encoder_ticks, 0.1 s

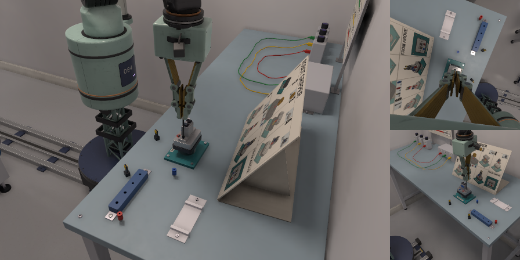R joints 36 35 105 0 41 -137, 634 -436 178, 0 0 -100, -98 -19 0, 3. Torso joints 159. Camera 928 -1038 629, -31 73 -61, 91 41 2
2455,2444,3240,2048,2513,493,3,159

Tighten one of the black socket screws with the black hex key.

2455,2445,3241,2048,2509,494,0,159
